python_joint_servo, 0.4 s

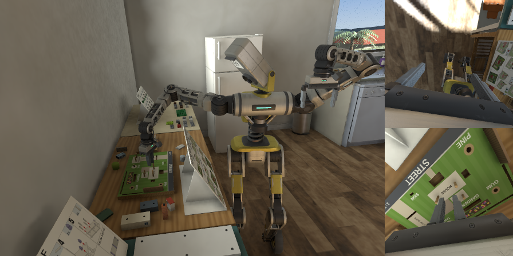R joints 65 118 -92 98 -81 64 -94, 177 -609 876, 0 0 -100, 95 -30 0, 19. L joints 155 46 -110 110 141 -102 63, 289 181 1223, 0 0 -100, 0 -100 0, 110. Torso joints 403. Base. Camera 1264 -259 1540, -92 -9 -39, -7 100 -5
right.servo_j([1.131, 2.053, -1.607, 1.716, -1.418, 1.121, -1.637])
right.gripper.move(0.019)
left.servo_j([2.705, 0.798, -1.916, 1.928, 2.457, -1.788, 1.091])
left.gripper.move(0.110)
torso.move(0.403)
base.move(0.000, 0.000, 0.000)

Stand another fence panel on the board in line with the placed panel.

right.servo_j([1.165, 2.230, -1.743, 1.681, -1.349, 1.057, -1.596])
left.servo_j([2.704, 0.799, -1.917, 1.931, 2.455, -1.786, 1.092])
